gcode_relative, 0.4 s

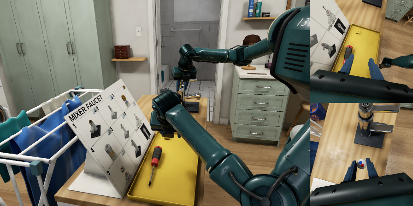R 470 -400 177, 17 -38 -91, -91 -42 0, 28. L 448 20 143, 6 -64 -77, -100 -7 -1, 44. Base. Camera 332 667 508, 24 -90 -36, -97 -24 -3

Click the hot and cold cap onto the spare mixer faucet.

T1 G91 G1 X24.7 Y-83.2 Z24.8 A-0.3 B0.3 C-30.7 S0.2
